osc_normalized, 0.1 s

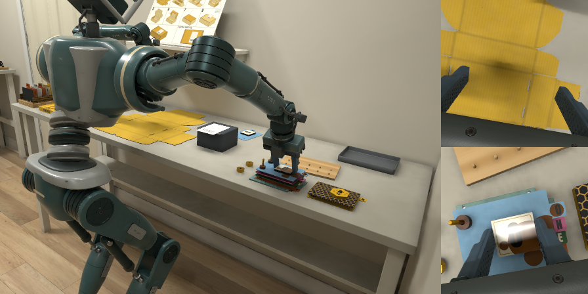R 299 -538 851, 42 2 -91, 4 -100 0, 51. L 400 139 1006, 38 1 -92, 3 -100 0, 110. Base. Camera -566 -916 1251, 76 55 -35, 60 -80 5

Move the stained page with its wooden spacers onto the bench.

[0.000, 0.000, 0.028, 0.000, 0.000, 0.000, 0.24, 0.000, 0.000, 0.000, 0.000, 0.000, 0.000, -1.00, 0.000, 0.000, 0.000]
